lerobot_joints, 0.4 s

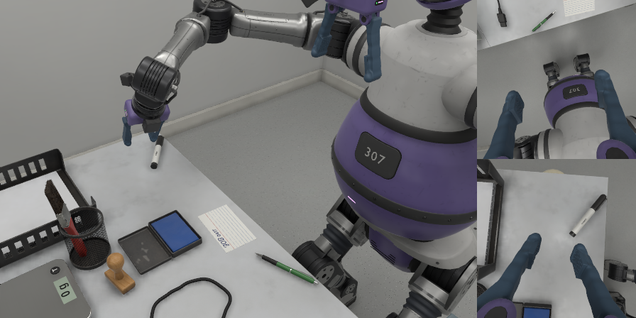R joints 101 36 -101 77 -104 105 -41, 588 -345 137, 3 -49 -87, -98 15 -12, 44. L joints 147 13 -106 82 -35 98 -115, 375 35 404, 0 0 -100, 0 -100 0, 100. Torso joints 144. Camera 910 467 697, -48 -64 -60, -80 59 1
{"right_j1.pos": 100.9, "right_j2.pos": 35.6, "right_j3.pos": -101.2, "right_j4.pos": 77.1, "right_j5.pos": -104.1, "right_j6.pos": 104.6, "right_j7.pos": -41.5, "right_grip.pos": 44, "left_j1.pos": 147.0, "left_j2.pos": 13.0, "left_j3.pos": -106.1, "left_j4.pos": 82.3, "left_j5.pos": -35.5, "left_j6.pos": 98.0, "left_j7.pos": -115.0, "left_grip.pos": 100, "t1.pos": 144.4}

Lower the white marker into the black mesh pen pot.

{"right_j1.pos": 97.8, "right_j2.pos": 42.6, "right_j3.pos": -100.6, "right_j4.pos": 78.0, "right_j5.pos": -97.7, "right_j6.pos": 104.4, "right_j7.pos": -31.0, "right_grip.pos": 44, "left_j1.pos": 147.0, "left_j2.pos": 13.0, "left_j3.pos": -106.1, "left_j4.pos": 82.3, "left_j5.pos": -35.5, "left_j6.pos": 98.0, "left_j7.pos": -115.0, "left_grip.pos": 100, "t1.pos": 144.9}
